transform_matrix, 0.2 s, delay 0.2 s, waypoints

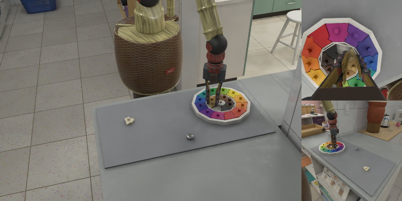R 572 -51 52, 0 0 -100, -78 -62 0, 22. Base. Camera 1355 -892 922, -67 44 -60, 58 81 -6
matrix: 0.622 -0.783 0.001 0.572 -0.783 -0.622 -0.001 -0.051 0.001 0.000 -1.000 0.052; gripper: 0.022
base: 0.000 0.000 0.000

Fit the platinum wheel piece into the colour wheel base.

matrix: 0.617 -0.787 0.004 0.570 -0.787 -0.617 0.000 -0.058 0.002 -0.003 -1.000 0.079
base: 0.001 0.000 0.000
